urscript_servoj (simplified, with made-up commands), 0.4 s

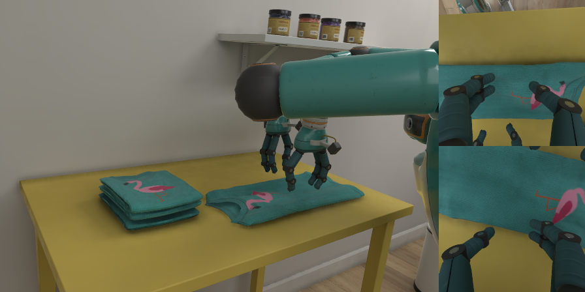R joints 102 49 -84 92 97 -79 -17, 495 -98 835, -11 3 -99, 17 99 1, 58, tips 0 -38 146, 12 37 147, -12 37 147. L joints 95 38 -74 115 -104 86 157, 387 -1 833, 5 -6 -100, 50 87 -2, 57, tips 0 38 145, 12 -36 147, -12 -37 147. Torso joints 427. Base. Camera 139 854 1138, 49 -84 -25, -85 -52 7
right: servoj([1.7816, 0.8565, -1.4669, 1.6019, 1.6975, -1.3721, -0.2948])
right: rq_move(139)
right: set_thumb([0.000, -0.038, 0.146])
right: set_index([0.012, 0.037, 0.147])
right: set_middle([-0.012, 0.037, 0.147])
left: servoj([1.6546, 0.6632, -1.2952, 2.0044, -1.8136, 1.5049, 2.7433])
left: rq_move(140)
left: set_thumb([0.000, 0.038, 0.145])
left: set_index([0.012, -0.036, 0.147])
left: set_middle([-0.012, -0.037, 0.147])
set_torso([0.427])
set_base([0.000, 0.000, 0.0000])

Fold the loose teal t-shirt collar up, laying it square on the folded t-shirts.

right: servoj([1.7399, 0.8270, -1.4647, 1.5650, 1.6878, -1.3194, -0.0986])
right: rq_move(137)
right: set_thumb([0.000, -0.039, 0.145])
left: servoj([1.6363, 0.5809, -1.3190, 1.9674, -1.8795, 1.4948, 2.8414])
left: rq_move(138)
left: set_thumb([0.000, 0.038, 0.146])
left: set_index([0.012, -0.037, 0.147])
set_base([0.000, 0.000, 0.0004])
